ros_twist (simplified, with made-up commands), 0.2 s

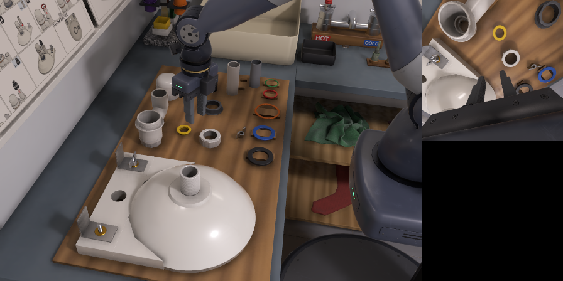R 554 -32 895, 0 0 -100, -43 -90 0, 32. Base. Camera 364 744 1494, 14 -75 -65, -98 -21 2

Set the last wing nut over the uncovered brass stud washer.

twist: {linear: {x: -0.101, y: -0.088, z: -0.024}, angular: {x: -0.02, y: 0.02, z: 1.38}}
gripper: {position: 0.032}
cmd_vel: {linear: {x: 0.000, y: 0.000}, angular: {z: 0.00}}
